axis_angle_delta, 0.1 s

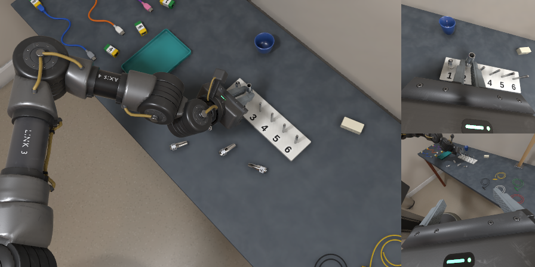R 497 -35 323, -4 86 -50, 100 8 5, 110. L 419 708 71, 55 56 -62, 71 -71 -1, 15. Camera 444 253 1038, -13 34 -93, 99 5 -12

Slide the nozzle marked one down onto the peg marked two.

right position: 0.0 0.0 0.0
left position: 0.0 0.0 -1.0; rotation: 0.28 -0.91 -0.32 0.1; gripper: 0.9
